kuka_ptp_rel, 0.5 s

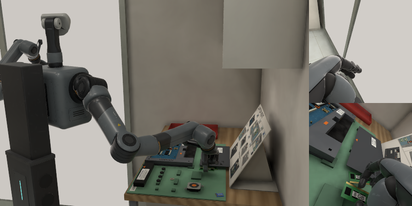R joints -18 49 17 100 67 -58 -26, 438 -534 29, 0 0 -100, 97 25 0, 13, tips 17 26 108, 26 65 109, 6 45 66, -13 42 59. L joints -41 54 86 133 -104 102 -66, 310 476 412, 75 -20 -63, 12 -90 43, 96, tips 17 13 122, 29 -106 123, 6 -107 125, -18 -107 121. Torso joints 683. Base. Camera -746 -1243 666, 74 63 -23, 65 -76 -3

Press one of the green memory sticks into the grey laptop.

R: PTP_REL {A1 0.58, A2 -16.32, A3 -12.12, A4 18.15, A5 -46.46, A6 -8.75, A7 48.22}
R: GRIP(0.0)
L: PTP_REL {A1 0.00, A2 0.03, A3 -0.02, A4 0.08, A5 -0.01, A6 0.01, A7 0.09}
